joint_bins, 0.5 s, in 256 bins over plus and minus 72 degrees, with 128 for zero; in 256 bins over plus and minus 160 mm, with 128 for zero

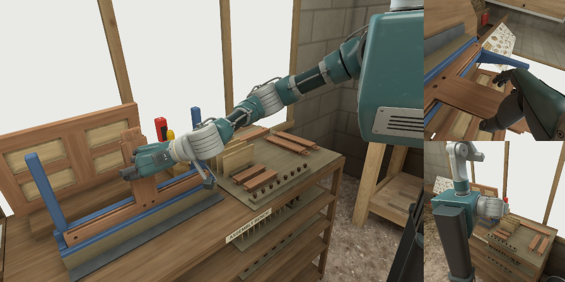R joints 62 4 -88 90 -7 -68 8, 605 181 221, 84 -34 -43, 37 93 0, 84, tips 15 -2 124, 24 96 126, 7 96 125, -10 40 66, -21 39 60. Torso joints 791. Base. Camera 132 591 567, 46 -78 -43, -88 -47 -8

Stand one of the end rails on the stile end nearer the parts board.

128 127 128 131 128 124 128 222 128 128 128 128 128 128 128 128 128 128 128 128 128 128 128 128 128 128 128
